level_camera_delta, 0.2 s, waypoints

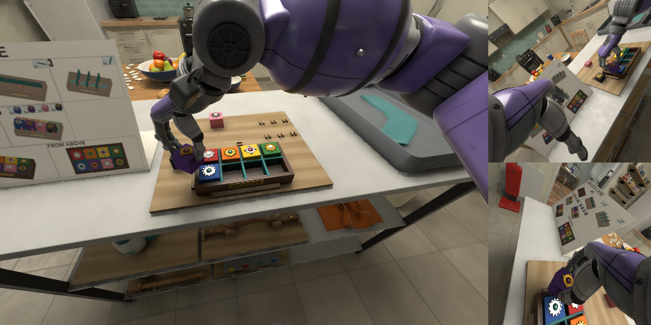R -117 218 243, 0 100 0, -91 0 42, 40, tips 15 17 124, 24 72 125, 7 71 126, -10 43 56. L -398 61 92, 1 100 0, -26 0 -97, 96, tips 15 12 123, 21 -106 124, 4 -106 125, -13 -107 122. Base. Head -10 46. Camera 335, 0 72 69, 100 0 0

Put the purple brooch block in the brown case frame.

R515500501500518500485t501516497i499492498m499490497r500501500 L500500500
